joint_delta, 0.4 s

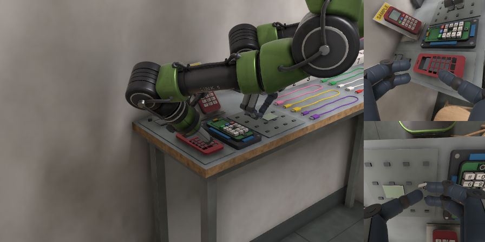R joints -45 7 72 -33 -107 -49, 389 -9 37, 5 -5 -100, -5 100 -5, 3, tips 0 -11 130, 12 11 131, -12 8 130. L joints 33 -10 88 31 -106 -48, 397 221 83, 55 -66 -52, -80 -24 -54, 40, tips 0 29 130, 12 -28 131, -12 -28 131. Torso joints 805. Base. Camera -349 811 534, 72 -54 -42, -61 -79 -3

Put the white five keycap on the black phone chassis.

R458644296599478695497t500502499i500498499m500500500 L500500500500500499500t500500500i500500500m500500500 B500500500
